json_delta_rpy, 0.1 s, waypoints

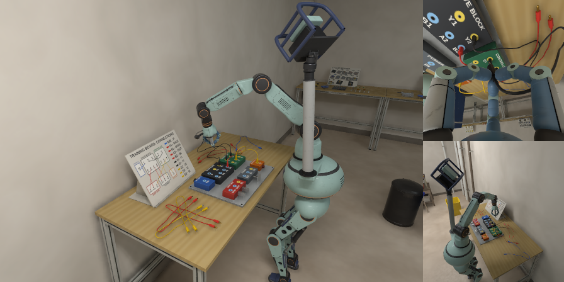R 481 207 1002, -7 -33 -94, 59 -77 23, 8, tips 0 -12 131, 11 5 131, -10 6 131. Base. Camera -302 1486 1661, 49 -78 -39, -85 -53 0

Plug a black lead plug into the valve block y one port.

{"arm": {"position": {"x": -26.2, "y": 40.3, "z": -29.1}, "rotation": {"roll": 1.2, "pitch": -7.4, "yaw": -13.1}, "grip": 0.00, "thumb": {"thumb_x": 0.0, "thumb_y": 4.9, "thumb_z": -2.9}, "index": {"index_x": -7.0, "index_y": -5.0, "index_z": -5.0}, "middle": {"middle_x": 6.0, "middle_y": -5.0, "middle_z": -4.0}}, "base": {"forward": 0.0, "left": -0.4, "turn_left": 0.0}}
